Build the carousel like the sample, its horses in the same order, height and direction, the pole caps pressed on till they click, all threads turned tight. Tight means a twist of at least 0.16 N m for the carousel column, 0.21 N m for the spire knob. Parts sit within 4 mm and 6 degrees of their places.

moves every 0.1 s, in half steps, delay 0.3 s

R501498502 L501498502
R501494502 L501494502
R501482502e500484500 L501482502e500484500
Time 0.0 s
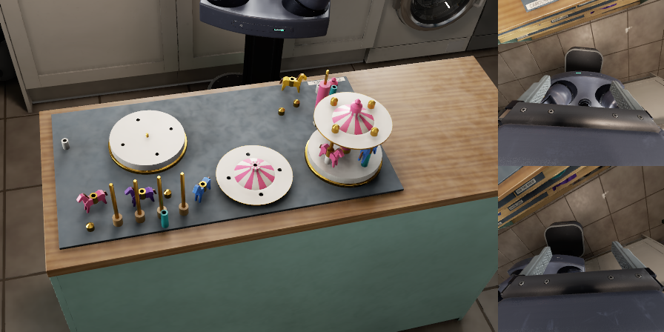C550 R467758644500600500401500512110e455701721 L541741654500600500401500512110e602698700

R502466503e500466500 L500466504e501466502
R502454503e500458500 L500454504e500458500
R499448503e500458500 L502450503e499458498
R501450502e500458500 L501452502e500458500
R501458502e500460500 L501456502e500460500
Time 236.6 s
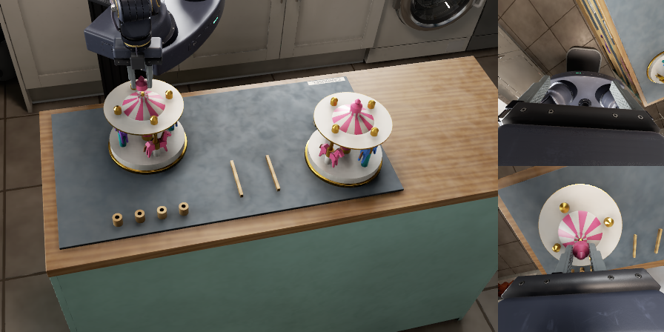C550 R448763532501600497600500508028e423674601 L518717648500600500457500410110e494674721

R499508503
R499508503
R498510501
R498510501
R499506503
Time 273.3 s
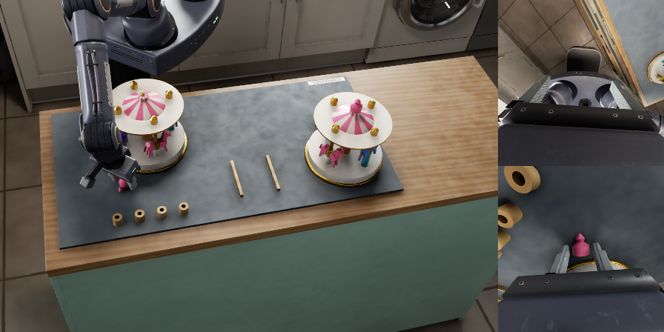C550 R438815496511597521411500546035e419713546 L518717648500600500457500410110e494675721

hold
hold
R498484501
R498474501498504501500
R493474497495516503500
R486484492490530506500
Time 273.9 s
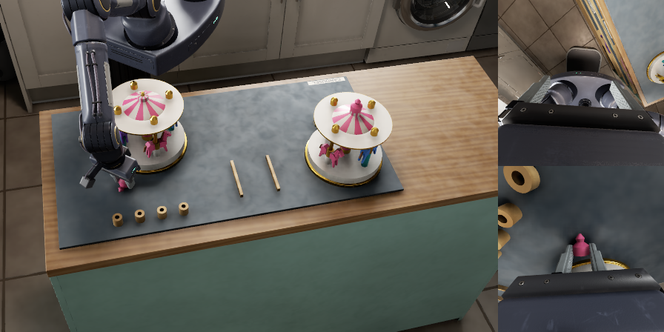C550 R438815496511597521411500546029e419712546 L518717648500600500457500410110e494675721

R472492482482552513500
R464496475478572521500
R456498471477586528500e527480509
R454500472482588532500e537492499
R455502476488584533500
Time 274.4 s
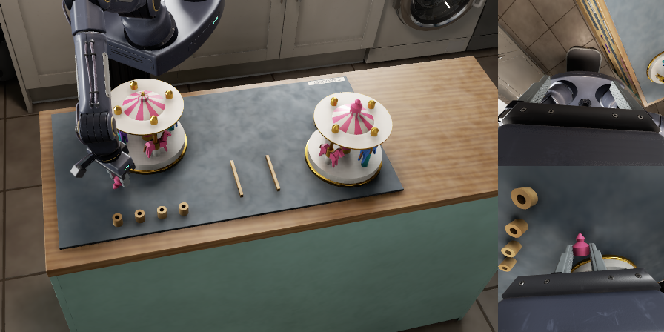C550 R434811493509599511424500565029e420707550 L518717648500600500457500410110e494675721

R461502482493574530500
R469502488496556524500
R481500495498534515500
R490498499500518507500
hold
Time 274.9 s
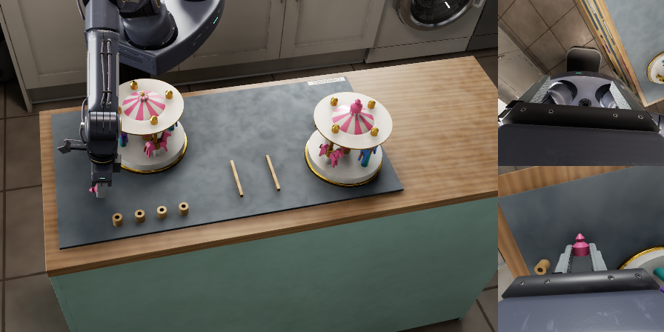C550 R423812486483599499492499600029e430706549 L518717648500600500457500410110e494674721

hold
hold
R499500503
R499504503
R499506503499500498500
R501504502
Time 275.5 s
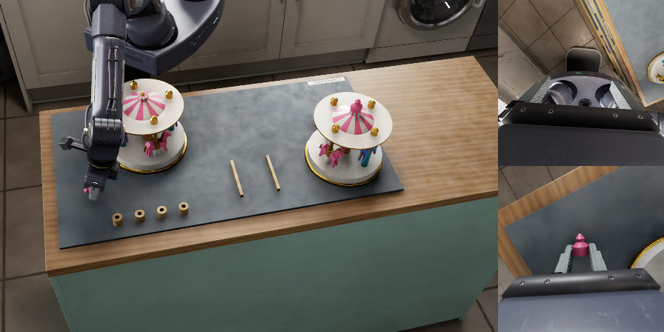C550 R420812485476597502509500600029e433708547 L518717648500600500457500410110e494674721

R501506502
R499508503
R499508503
R499508503
R499506503
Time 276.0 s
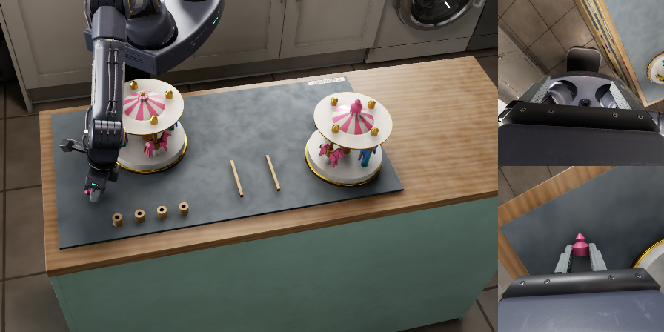C550 R421814485477597502509500600029e433709546 L518717648500600500457500410110e494674721

hold
hold
R499502503500500500511
hold
hold
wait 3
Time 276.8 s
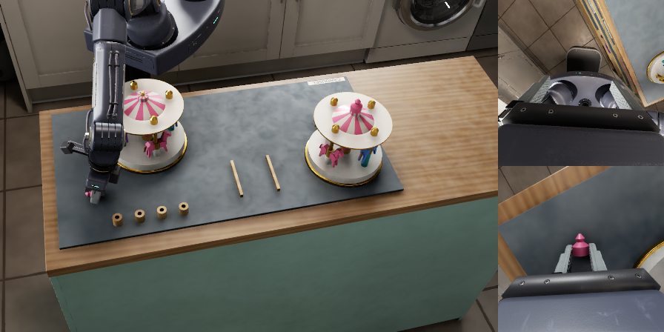C550 R421816485477597502509500600029e434710546 L518717648500600500457500410110e494674721

hold
hold
hold
hold
R498482501
